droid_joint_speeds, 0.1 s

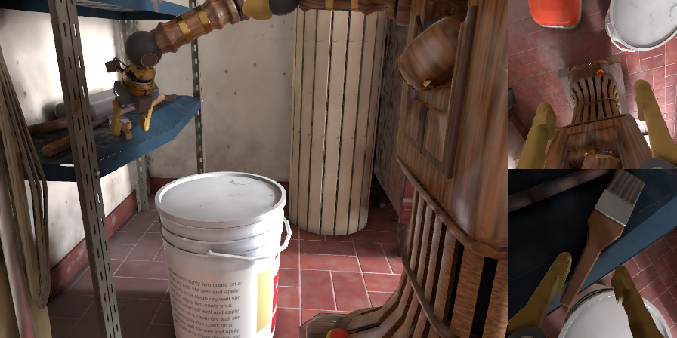R joints 100 22 47 54 -96 -57 -96, 687 -348 532, 39 -40 -83, -69 -72 2, 54. L joints 122 4 88 90 121 90 -95, 359 -64 767, 0 0 -100, 0 -100 0, 100. Torso joints 23. Camera 307 524 729, 10 -94 -32, -99 -10 0

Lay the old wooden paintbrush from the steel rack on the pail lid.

[-0.06, 0.08, 0.15, -0.21, 0.39, -0.20, -0.23, 0.46, 0.00, 0.00, 0.00, 0.00, 0.00, 0.00, 0.00, 0.00, 0.000]
